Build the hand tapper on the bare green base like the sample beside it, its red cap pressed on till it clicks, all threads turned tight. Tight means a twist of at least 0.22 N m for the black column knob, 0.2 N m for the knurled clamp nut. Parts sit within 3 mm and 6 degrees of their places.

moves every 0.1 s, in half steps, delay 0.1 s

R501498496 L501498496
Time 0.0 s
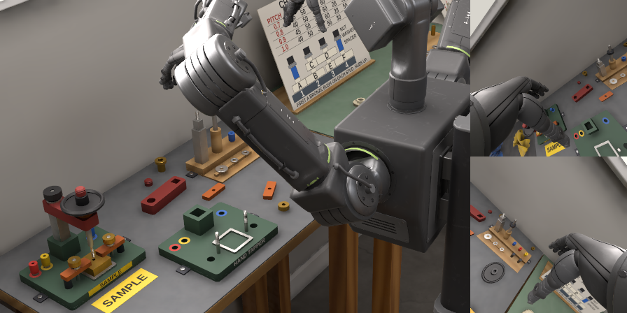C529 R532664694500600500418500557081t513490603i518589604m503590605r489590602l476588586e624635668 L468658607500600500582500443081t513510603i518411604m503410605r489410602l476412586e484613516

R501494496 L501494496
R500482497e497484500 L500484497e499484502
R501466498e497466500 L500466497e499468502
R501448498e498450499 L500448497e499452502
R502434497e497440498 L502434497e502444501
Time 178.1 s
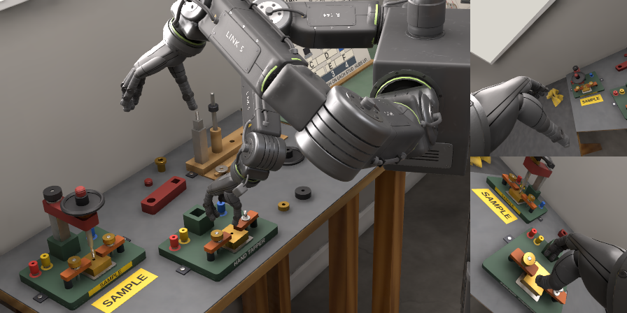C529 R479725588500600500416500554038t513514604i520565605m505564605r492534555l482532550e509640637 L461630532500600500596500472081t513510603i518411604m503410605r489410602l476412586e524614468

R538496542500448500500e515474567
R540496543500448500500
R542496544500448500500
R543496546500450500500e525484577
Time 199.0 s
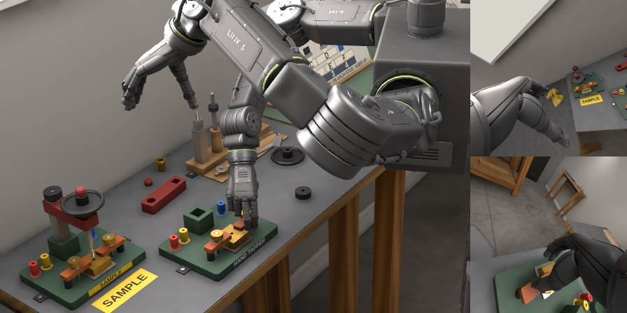C529 R492730592500600500496500400042t518508605i520563606m506562605r491534555l482533550e522654674 L461630533500600500596500472081t513510603i518411604m503410605r489410602l476412586e524614468

R441500488t495509499e486522472
R455500516t496502500e499518494
R478498541t497497501e511510516
R507498550t498495501
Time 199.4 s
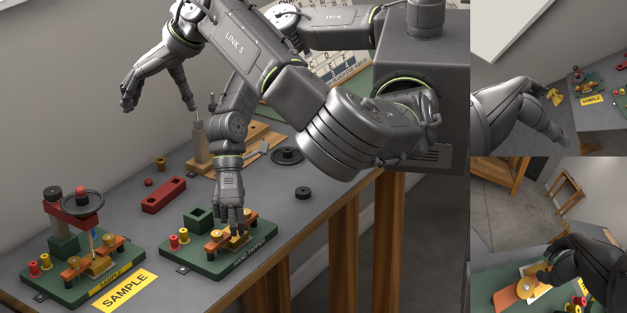C529 R484730589500600500496500400029t515521604i520563606m506562605r491534555l482533550e520656669 L460630532500600500596500472081t513510603i518411604m503410605r489410602l476412586e524614468

R525498549
R536498535
R538498519
R542500502t502498500
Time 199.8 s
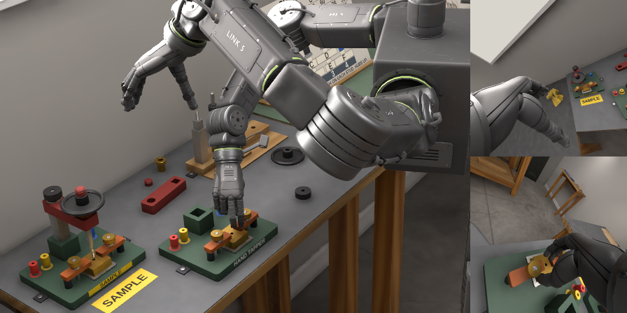C529 R486730596500600500496500400033t511517605i520563606m506562605r491534555l482533550e523656675 L461630532500600500596500472081t513510603i518411604m503410605r489410602l476412586e524614468

R542500484
R535498467t505502500
R520498455t506506500e479492471
R498498450t507511499e475498463
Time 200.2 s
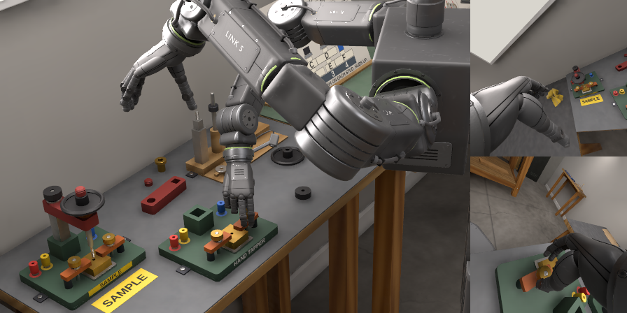C529 R491730596500600500496500400043t508507605i520563606m506562605r491534555l482533550e524654676 L460630532500600500596500472081t513510603i518411604m503410605r489410602l476412586e524614468

R476498456t503514499e476506462
R453498469t498515498e481518465
R441500488t495510499e488524473
R453500515t496502500e501520496
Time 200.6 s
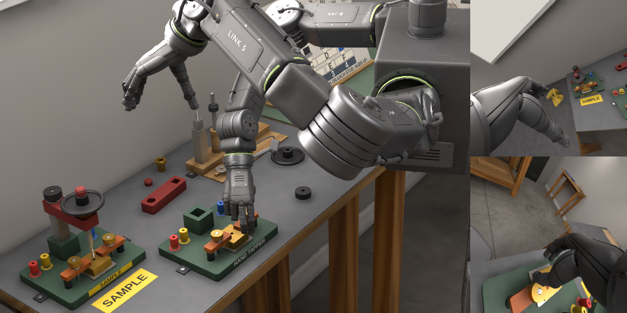C529 R489730589500600500496500400032t518518604i520563606m506562605r491534555l482533550e520655671 L461630532500600500596500472081t513510603i518411604m503410605r489410602l476412586e524614468

R477498540t497497501e511508516
R506498552t498495501
R525498549
R536498535
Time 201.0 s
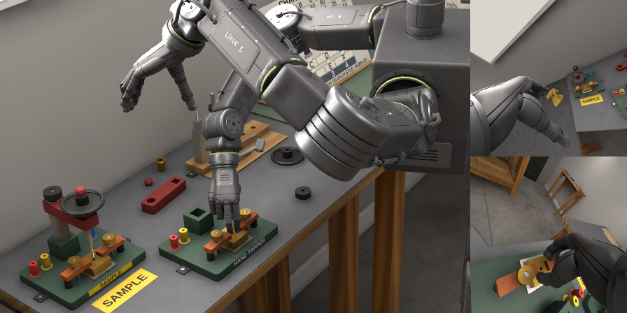C529 R484730593500600500496500400032t513518604i520563606m506562605r491534555l482533550e521657672 L460630532500600500596500472081t513510603i518411604m503410605r489410602l476412586e524614468

R539500522
R531502519t502498500
R521504519
R511504516t504501500
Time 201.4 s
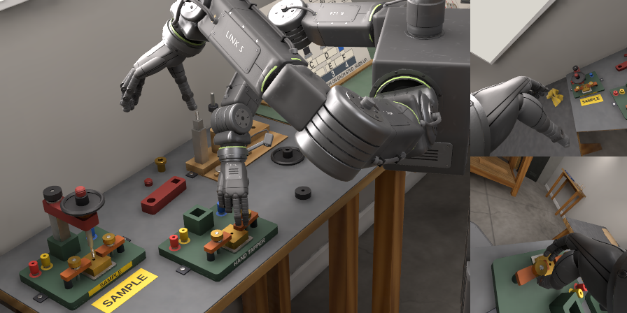C529 R488731598500600500496500400036t510515604i520563606m506562605r491534555l482533550e524656677 L460630532500600500596500472081t513510603i518411604m503410605r489410602l476412586e524614468

hold
Rt500501500
hold
hold
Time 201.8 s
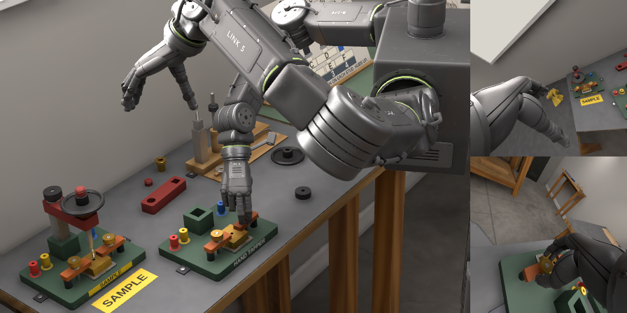C529 R490731599500600500496500400035t513515604i520563606m506562605r491534555l482533550e526656678 L461630532500600500596500472081t513510603i518411604m503410605r489410602l476412586e524614468

hold
R503496502t500505500i500494500m500495500
R503496502500502500500
R503496502500514500500i500494500m500495500
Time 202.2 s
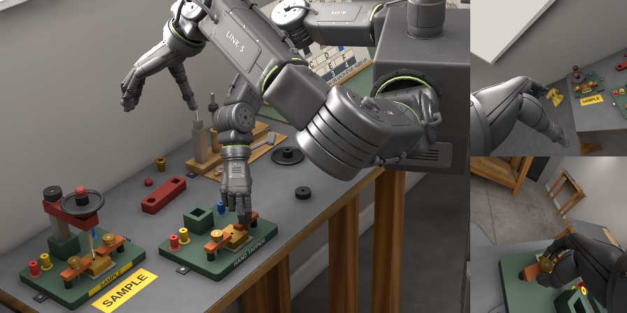C529 R489731600500600500496500400029t513518604i520560606m506560605r491534555l482533550e526656678 L461630532500600500596500472081t513510603i518411604m503410605r489410602l476412586e524614468

R502498501500526500500t500504500i500494500m500495500
R502498501500538500500t500504500i500494500m500495500e494464498
R502498501500542500500t500504500i500498500m500495500
R504498501499544502500t500506498i499495498m500497498
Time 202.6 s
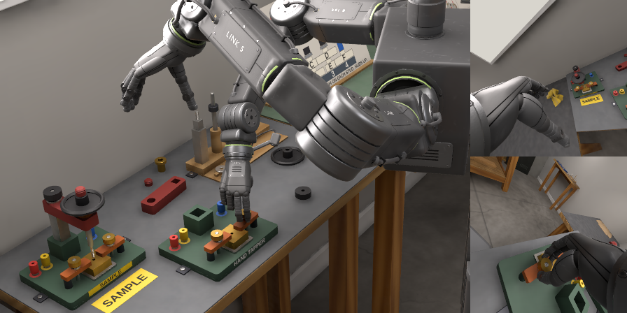C529 R489731600500600500482500402021t513521605i521555606m506555606r491534555l482533550e526653679 L461630532500600500596500472081t513510603i518411604m503410605r489410602l476412586e524614468

R504500501499544502500t502519494i498489496m499492496r500500498l501500498
R504500501500544500500t504523492i497487496m499490495
R504498501498544499500r500500498
R504498501498544499500t506522493i498487496m500489496r500500498l501500498
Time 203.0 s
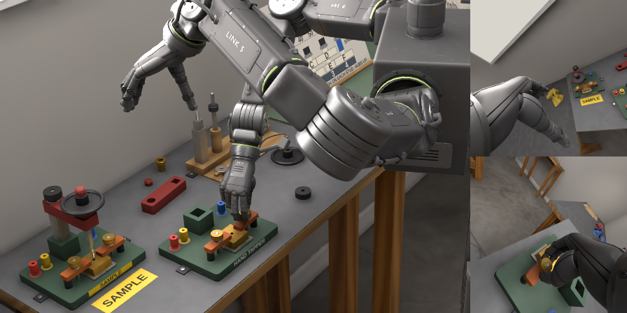C529 R489731600500600501460501409018t510523604i520554605m505554605r491534553l482533548e525648678 L461630532500600500596500472081t513510603i518411604m503410605r489410602l476412586e524614468

R503498500499546502500r500500498
R502498501499546502500t508525491i498486495m499488495r500500498l500500498
R502498501499546502500t509528488i497485494m499486493r500500498l500500498
R502498501500546500500t510531486i496484493m499485492r500500498e515544507
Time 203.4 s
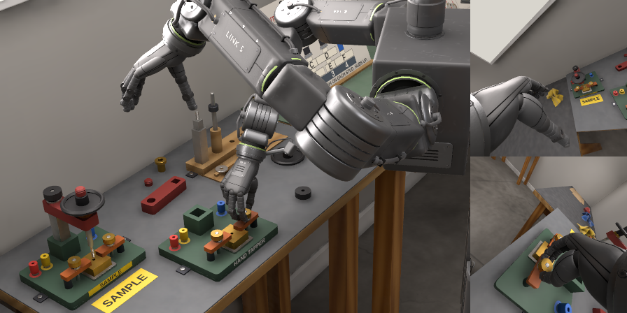C529 R490731600500600500439500421018t509523604i521553605m505554605r492534551l482533546e528656682 L461630532500600500596500472081t513510603i518411604m503410605r489410602l476412586e524614468

R502498501500544500500m499485493r500500498l500500498
R502498501500536500500r500501498l500501498
R502498501499528502500t510531486
R502496501499522502500
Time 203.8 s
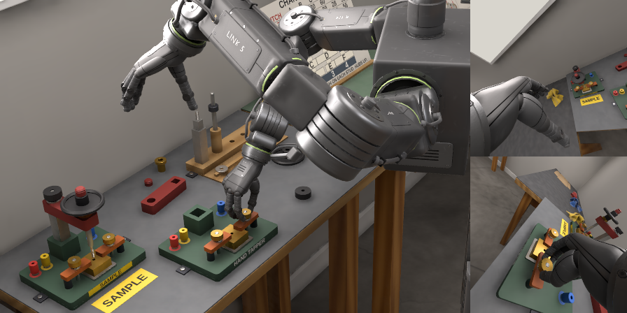C529 R490731600500600500423500437017t509524604i520553605m504553605r492534549l482534544e531663682 L461630532500600500596500472081t513510603i518411604m503410605r489410602l476412586e524614468

R502496501500518500500
R502498501502516501500t511531486i497482493r500501499l500501499
R502498501500516500500
R502498501500516500500
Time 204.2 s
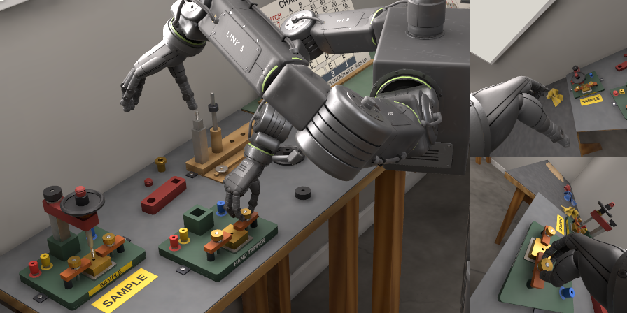C529 R490731600500600500417500444017t510524604i520553605m503553605r492535548l482535543e531665682 L461630532500600500596500472081t513510603i518411604m503410605r489410602l476412586e524614468

R502498501500516500500
R503498500500514500500
R503498500500514500500
R503498500500514500500
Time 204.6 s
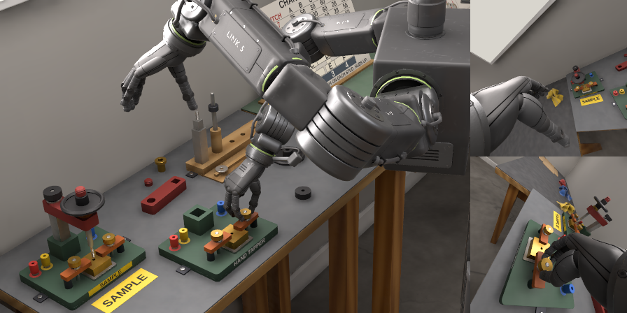C529 R490731600500600500413500451017t510524604i521553605m503553605r492535547l482535542e532667682 L461630532500600500596500472081t513510603i518411604m503410605r489410602l476412586e524614468

R502496501500516500500
R502498501502516501500t512531486r500501499
R502498501502516501500
R502498501500516500500
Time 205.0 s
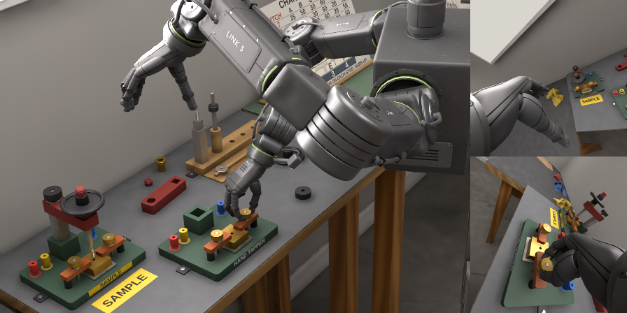C529 R490731600500600500409500458017t509524604i521553605m503553605r492536547l482535542e532669681 L461630532500600500596500472081t513510603i518411604m503410605r489410602l476412586e524614468

R502498501500516500500
R502498501500516500500e494504491
R502498501499516502500t513531486i496481493
hold
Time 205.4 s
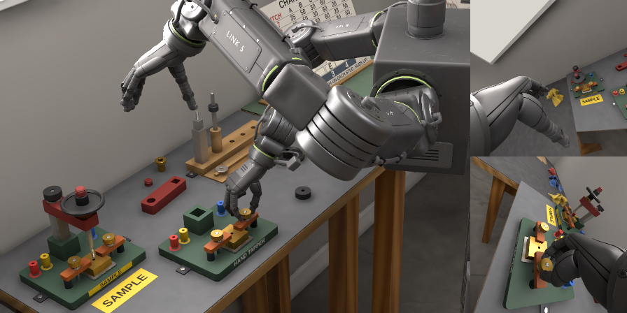C529 R490731600500600500406500465017t509524604i521553605m503553605r492536547l482535542e531670680 L461630532500600500596500472081t513510603i518411604m503410605r489410602l476412586e524614468

R502498501500500500500
Rt514531485i497481492m501487494
hold
hold
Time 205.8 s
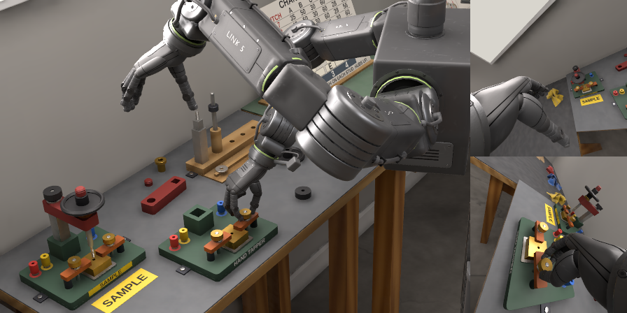C529 R489731600500600500406500466017t511524604i522553606m504553605r492536547l482535542e531670680 L461630532500600500596500472081t513510603i518411604m503410605r489410602l476412586e524614468

R503498500500500500500i494480491
hold
R504498495500510500500
R504498495500522500500t512531485i492479490
R505498494499534502500
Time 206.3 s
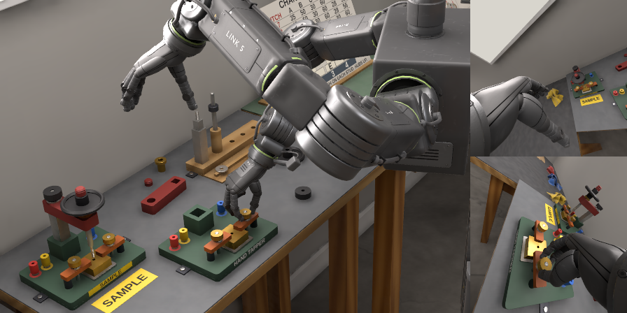C529 R489731600500600500406500467016t512524604i524552606m504552605r492536547l482535542e531670680 L461630532500600500596500472081t513510603i518411604m503410605r489410602l476412586e524614468

R505498494499538502500
R505498494500532500500t513532485i490479490
hold
Rt516531485i491479490
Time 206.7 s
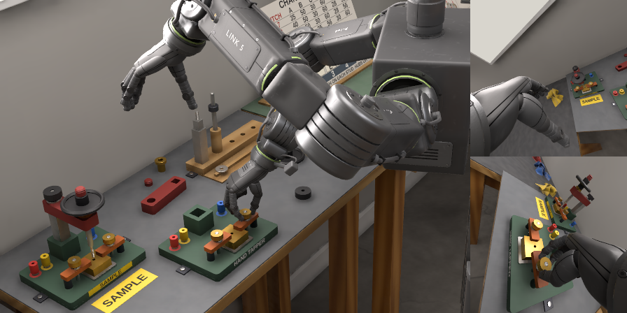C529 R489731600500600500401500484015t510524604i525551605m504552604r492536547l482535542e530674677 L461630533500600500596500472081t513510603i518411604m503410605r489410602l476412586e524614468

Rt516532484i495480490
hold
hold
R503498500500500500500i497480491
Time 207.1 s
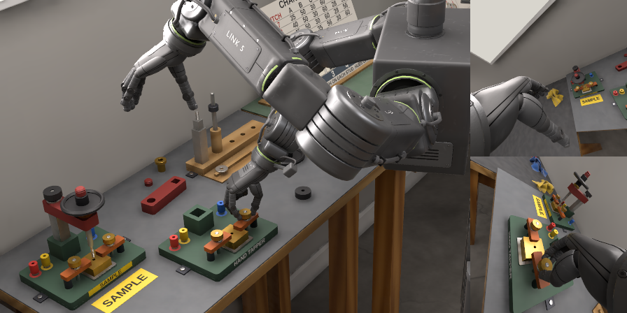C529 R489731600500600500401500487017t511523604i520553605m504552605r492536547l482535542e530674676 L461630532500600500596500472081t513510603i518411604m503410605r489410602l476412586e524614468

hold
hold
Rt513532484i496478491m501489495
hold
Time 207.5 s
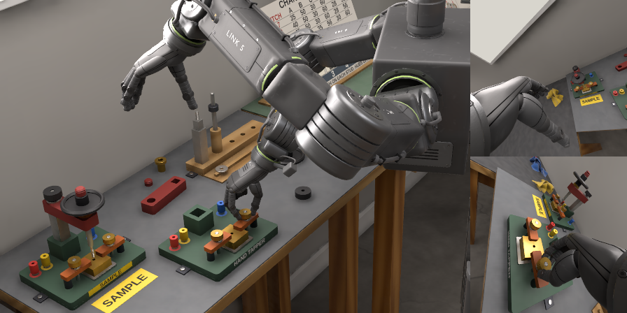C529 R489731600500600500401500487017t514523604i521554605m505551604r492536547l482535542e530674676 L461630533500600500596500472081t513510603i518411604m503410605r489410602l476412586e524614468

Rt509523491i496484494m500493497
Rt503507499i498495499m499497499
Rt500499500i500501500m499500500
Ri501501500m499501500
Rt501499500i501502500m499502500
